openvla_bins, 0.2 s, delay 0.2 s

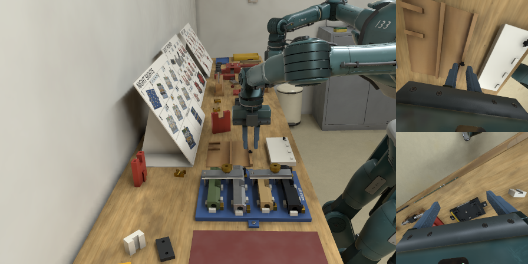R 317 -217 1397, 6 91 41, -35 40 -84, 110. L 162 38 1050, 4 92 38, 100 -2 -8, 20. Base. Camera 510, -6 -91 -41

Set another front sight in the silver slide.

128 128 128 128 128 128 255 128 132 126 171 125 125 47 128 128 128
